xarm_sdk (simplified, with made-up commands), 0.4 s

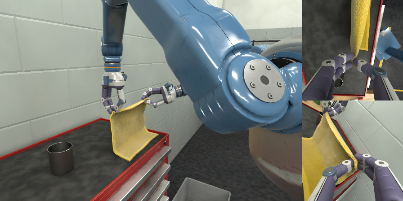R 706 209 173, 17 94 -29, 72 8 69, 0, tips 0 0 143, 12 12 145, -12 12 145. L 563 369 183, 1 0 -100, -71 -70 -1, 0, tips 0 9 145, 12 -5 147, -12 -6 146. Camera -124 415 389, 93 -26 -24, -27 -96 1
right.set_servo_cartesian([705.7, 208.8, 172.7, 113.1, -41.8, 153.8])
right.set_gripper_position(0)
right.move_thumb(0.0, 0.4, 143.3)
right.move_index(11.5, 12.1, 145.4)
right.move_middle(-11.5, 12.3, 145.4)
left.set_servo_cartesian([563.4, 368.5, 182.6, -179.6, -0.3, -45.4])
left.set_gripper_position(0)
left.move_thumb(0.0, 8.7, 145.2)
left.move_index(11.5, -5.2, 146.6)
left.move_middle(-11.5, -6.0, 145.7)

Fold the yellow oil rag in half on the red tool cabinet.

right.set_servo_cartesian([713.1, 212.5, 109.7, 105.1, -36.9, 153.8])
right.move_thumb(0.0, 21.0, 128.9)
right.move_index(11.5, -5.1, 137.1)
right.move_middle(-11.5, -5.3, 137.0)
left.set_servo_cartesian([570.5, 369.4, 120.6, -179.0, -0.3, -45.3])
left.move_thumb(0.0, -17.7, 129.6)
left.move_index(11.5, 16.3, 134.8)
left.move_middle(-11.5, 13.2, 136.0)
